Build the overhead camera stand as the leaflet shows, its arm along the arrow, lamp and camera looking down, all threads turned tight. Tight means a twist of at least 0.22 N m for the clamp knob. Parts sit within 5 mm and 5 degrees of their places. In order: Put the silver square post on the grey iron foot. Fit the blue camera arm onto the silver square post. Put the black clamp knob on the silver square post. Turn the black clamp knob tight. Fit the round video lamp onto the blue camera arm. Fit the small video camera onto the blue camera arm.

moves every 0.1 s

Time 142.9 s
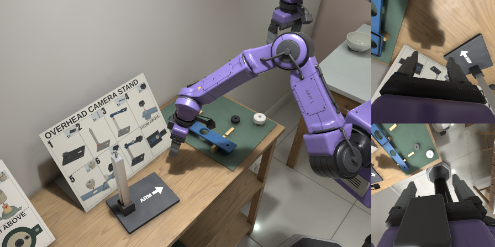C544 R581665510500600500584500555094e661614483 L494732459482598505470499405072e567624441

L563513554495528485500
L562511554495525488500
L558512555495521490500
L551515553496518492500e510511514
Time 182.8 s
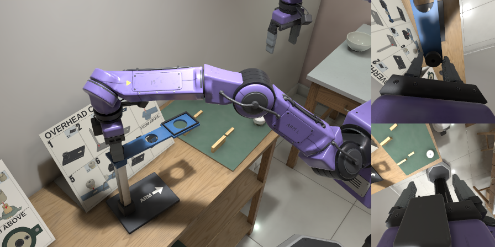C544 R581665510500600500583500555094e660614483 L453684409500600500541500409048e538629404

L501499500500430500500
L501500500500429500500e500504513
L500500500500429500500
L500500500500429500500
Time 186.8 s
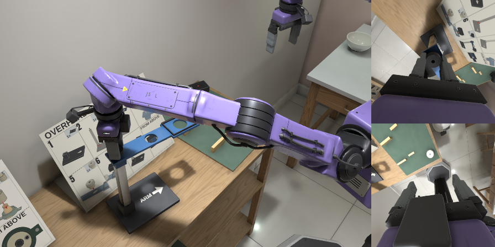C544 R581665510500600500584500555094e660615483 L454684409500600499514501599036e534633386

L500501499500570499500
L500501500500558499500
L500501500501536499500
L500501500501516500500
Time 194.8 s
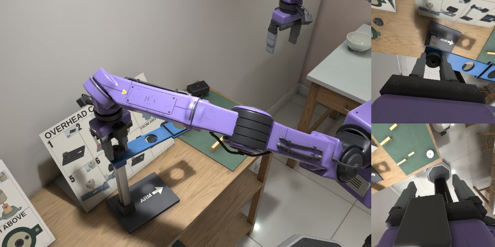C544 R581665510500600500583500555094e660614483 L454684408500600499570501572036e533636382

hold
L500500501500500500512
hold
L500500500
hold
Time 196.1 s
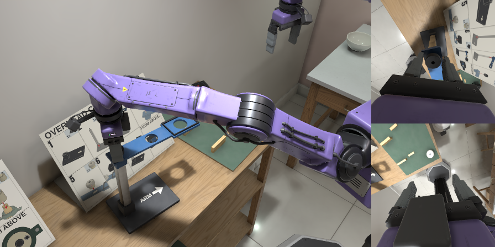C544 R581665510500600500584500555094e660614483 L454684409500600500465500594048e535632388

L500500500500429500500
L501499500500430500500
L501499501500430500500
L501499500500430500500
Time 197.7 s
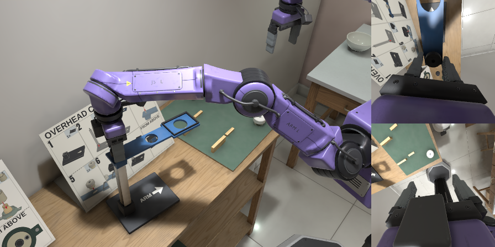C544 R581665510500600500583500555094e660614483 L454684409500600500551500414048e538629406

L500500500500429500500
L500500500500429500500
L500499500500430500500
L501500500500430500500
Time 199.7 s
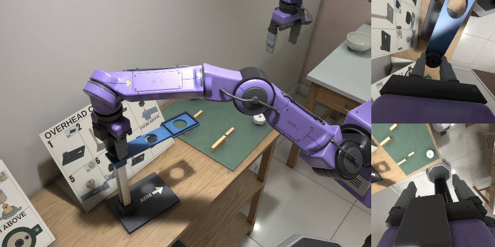C544 R581665510500600500583500555094e660614483 L454684409500600500570500429036e538630407

L500500500500569500500
L499500501500569500500
L499500501501569500500
L500500500501570500500
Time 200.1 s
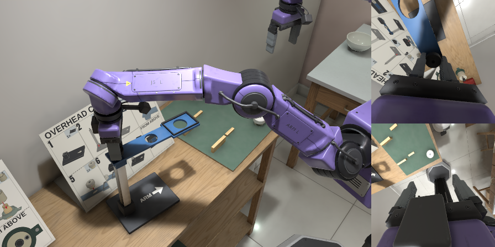C544 R581665510500600500583500555094e660615483 L454685409500600499497499400036e537630405

L500500500501570500500
L500500500501570500500
L500500500501569500500
L500500501501569500500
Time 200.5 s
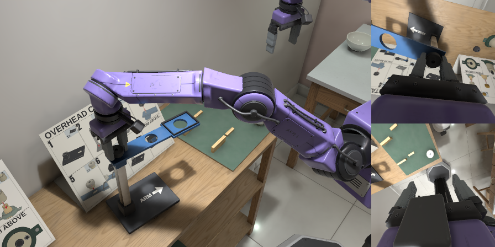C544 R581665510500600500583500555094e660615483 L454685409500600499425499433036e537629400

L500500500501569499500
L500500501501570499500
L501500500501570499500e497502488
L501500500501570499500
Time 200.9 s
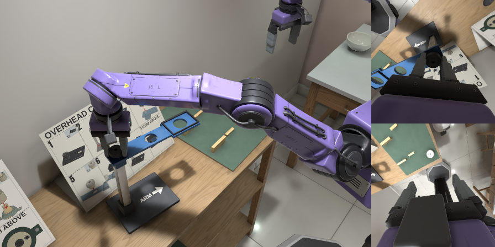C544 R581665510500600500583500555094e660615483 L453685409500600499400500509036e537629396

L501500500501569499500
L501500500501569499500
L501500500501569499500
L501500500500570499500
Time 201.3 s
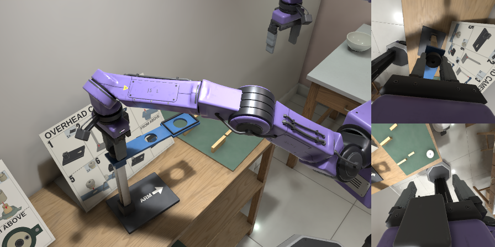C544 R581665510500600500583500555094e660615483 L453685409500600500438500578036e536630391

L501500500500570499500
L501500500500569499500
L501500500500569499500
L501500500500570500500
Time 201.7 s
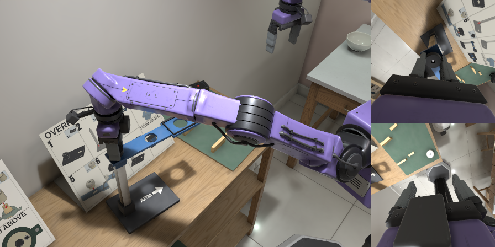C544 R581665510500600500583500555094e660615483 L454685409501600499513501599036e534633387

L500500500501567500500
L500500500501549500500
L500500501501527500490
L500500501500510500490
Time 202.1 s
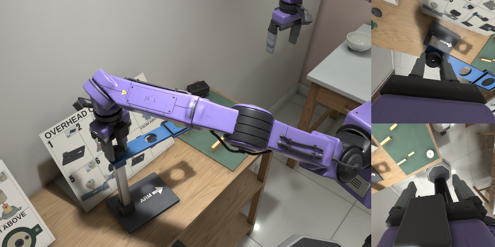C544 R581665510500600500583500555094e660615483 L453685408500600500560500580037e533635383

L501500501500503500490
L501500501
hold
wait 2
L500500501500501500519
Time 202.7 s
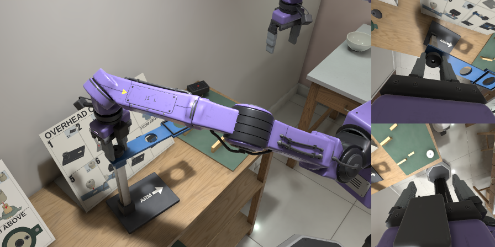C544 R581665510500600500583500555094e660615483 L454685408500600499561500580037e533635383

hold
hold
hold
hold
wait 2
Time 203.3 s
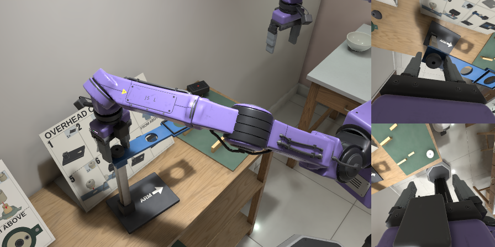C544 R581665510500600500584500555094e660615483 L453685409500600499561500579056e533635383

hold
L501499500
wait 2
L501500499
hold
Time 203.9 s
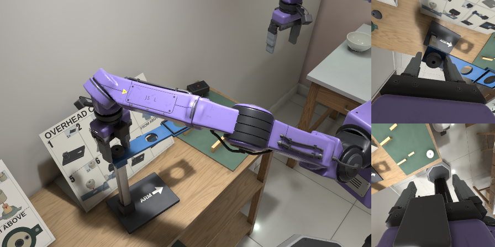C544 R581665510500600500583500555094e660615483 L454685409500600499561500579056e533635383

hold
hold
L500485500
L502471504500499500500
L511467520500497499500
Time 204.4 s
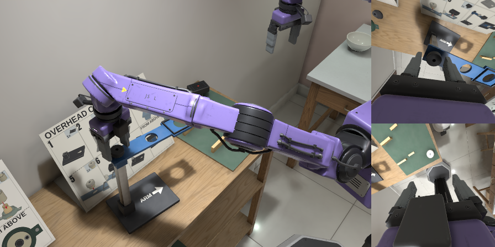C544 R581665510500600500583500555094e660615483 L454681408500600500561500579056e534635384

L521476539499494498503
L530493555498492497500
L534508564497491497503
L536521567498490497500
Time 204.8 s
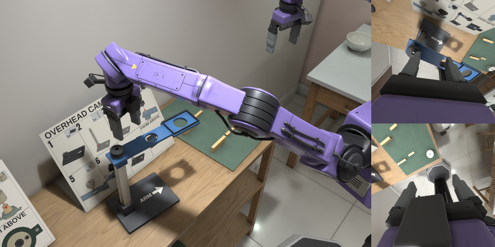C544 R581665510500600500584500555094e660615483 L462676424503600498555500584062e537629391

L537529566498490497504
L537534563499489497500
L538538561499488497503
L540540559499488497500
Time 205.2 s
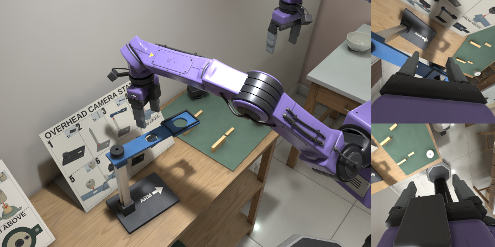C544 R581665510500600500583500555094e660615483 L474687446506600496544501590069e539626400

L541542558499487496503
L543543554500487496500
L546544552500486496500
L549544549500486497500
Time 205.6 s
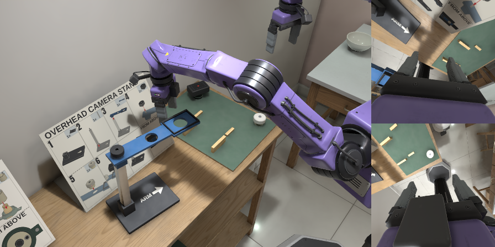C544 R581665510500600500583500555094e660615483 L488701464511599496529501596072e541626410

L553543547500485497500
L556541544500485496500e514500531
L559538542500484496500
L562536540500484496500
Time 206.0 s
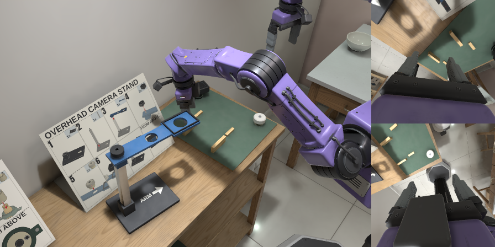C544 R581665510500600500583500555094e660614483 L507715480516599497512501599072e546627421

L565533538501483496500
L568530536501483496500
L569527534501482496500
L572525533501481496500
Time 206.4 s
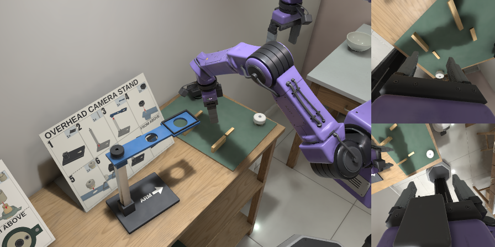C544 R581665510500600500583500555094e660614483 L529726492521598501492501600072e552627430

L573523532501481495500
L574520531502480495500e528499524
L574519531502480495500
L572518529502480496500
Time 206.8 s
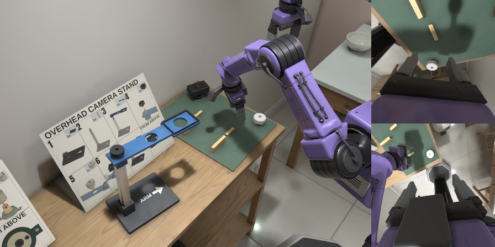C544 R581665510500600500583500555094e660614483 L554734503525597507470501595072e561626438

L568519527502481496500
L555519521502483497500
L539519515502486497500
L521513509
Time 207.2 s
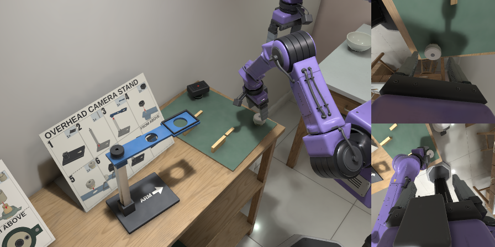C544 R581665510500600500583500555094e660614483 L574740511526596514451501587072e569628445

L509507504501496499500
hold
hold
L500499500
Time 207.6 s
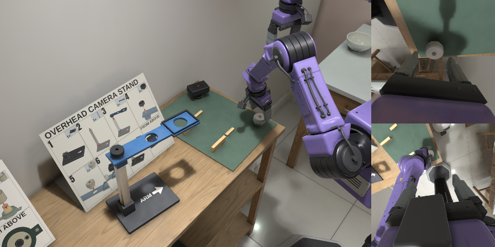C544 R581665510500600500583500555094e660614483 L576742512526595515448501585072e570629446

hold
hold
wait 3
L499508500501500500500
L498516500
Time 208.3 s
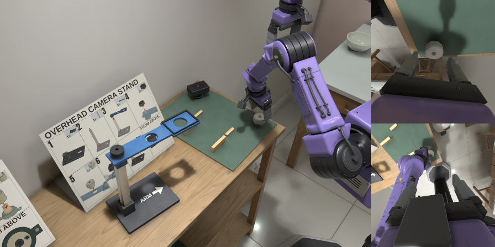C544 R581665510500600500583500555094e660614483 L576742512526595516448500585072e570629446

L498521500
L498519500
L499513500
hold
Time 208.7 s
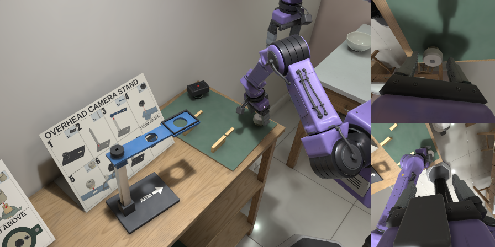C544 R581665510500600500583500555094e660614483 L575749512527595516448500585072e568633448

hold
hold
hold
hold
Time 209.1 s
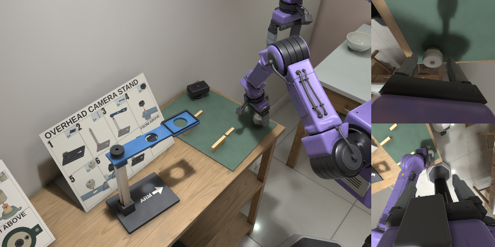C544 R581665510500600500583500555094e660614483 L575749512526595516448500585072e568633448

L500500500500500500460
L500500500500500500460
L500500499500500500460
L500500500500500500490
L500491500500500500490
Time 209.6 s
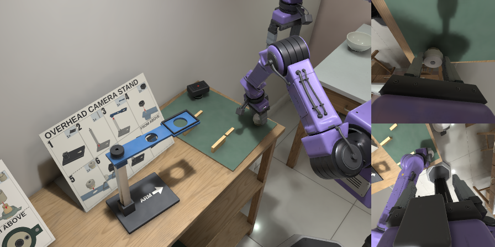C544 R581665510500600500583500555094e660614483 L575749512526595516448500585048e568633448

L500477500500500500490e507485492
L491464494500502500500e504477483
L475460484500505500500
L456462474500507500500
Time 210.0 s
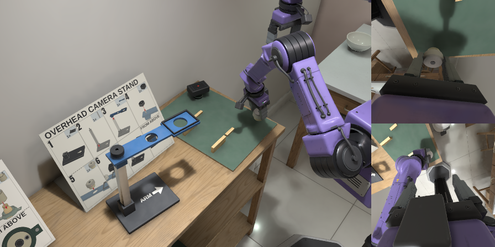C544 R581665510500600500583500555094e660615483 L573740510526595516449499586048e568627444

L442466468500508499500
L434468465499508499500
L432469464499508500500e473491464
L432467465499508500500e477492466
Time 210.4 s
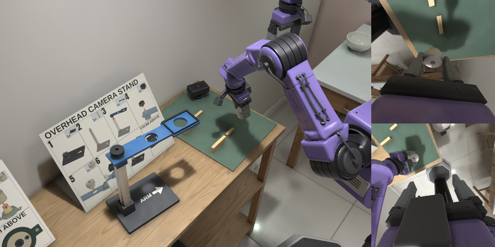C544 R580665510500600500583500555094e660615483 L552729499529595514458500591048e558622431

L434464466500507501500
L435460467500507500500
L436458467499507500500
L437455467499507500500
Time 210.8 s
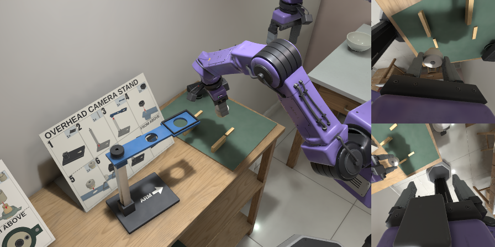C544 R581665510500600500584500555094e660614483 L531715488530595512465499594048e551621420

L439453467499506500500
L442450468500506501500
L445448467499506501500
L447447465499506501500
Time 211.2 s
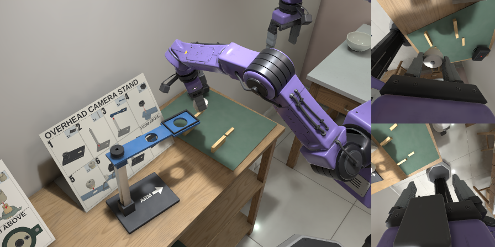C544 R581665510500600500583500555094e660614483 L511699477530595510472499596048e546621411

L449447461499506500500
L451449456500505500500
L453453450500505500500
L457460443499505500500
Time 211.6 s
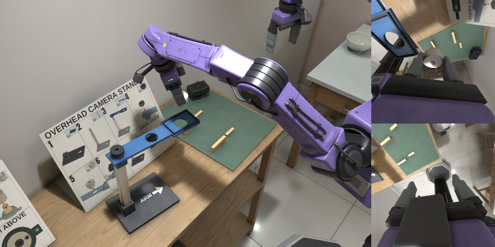C544 R581665510500600500583500555094e660614483 L494682464530595508478499598048e542624406

L460470435499505500500
L464481430499504500500
L467492428499504500500
L472499433499503500500
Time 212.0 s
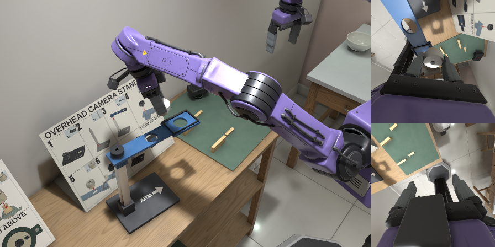C544 R581665510500600500583500555094e660614483 L481673441531595506483499599048e538627398

L478503444
L486504462499502500500
L493503480
hold
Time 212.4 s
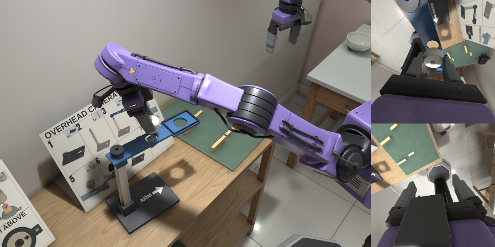C544 R581665510500600500583500555094e660614483 L475675426531595505486500599048e536630392

hold
hold
hold
hold
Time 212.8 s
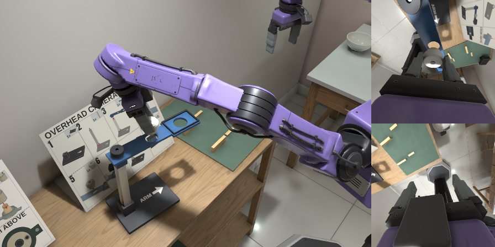C544 R581665510500600500584500555094e660614483 L475675426531595504486500599048e536630392

hold
L501499500
hold
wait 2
L501509499500500501500e503497497
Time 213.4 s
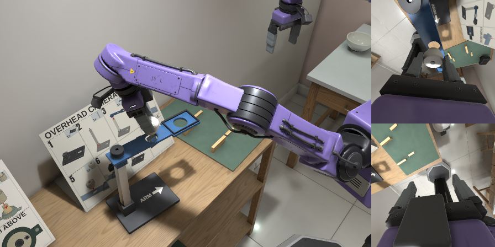C544 R581665510500600500583500555094e660614483 L475675426531595504486500599048e536630392

L501517499500500502500
L502521499
L501518499
L501517500
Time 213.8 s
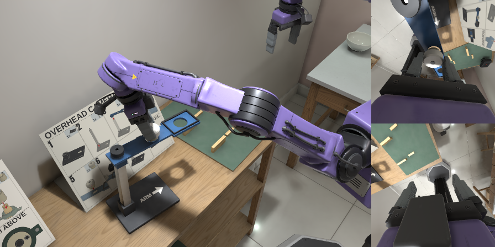C544 R581665510500600500583500555094e660614483 L476681425529596504486500599048e537629389

L500518500
L500514500
hold
hold
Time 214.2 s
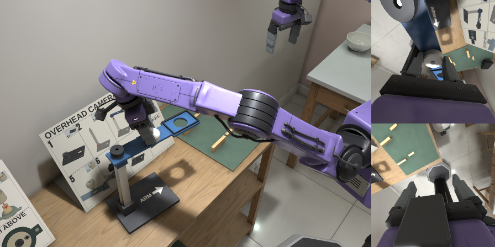C544 R581665510500600500583500555094e660614483 L476685426529596504486500599048e536630388

hold
L501500500500500500519
hold
hold
hold
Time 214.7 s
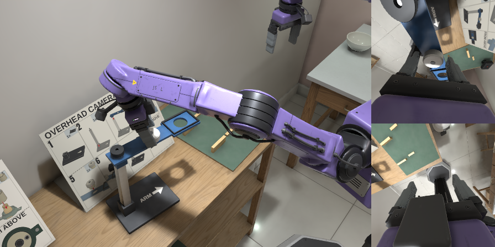C544 R581665510500600500583500555094e660614483 L476685426529596504486500599067e536630388

L500491500500499501500
L498475501500497502500
L494469504499489506511
L488476507497477512500
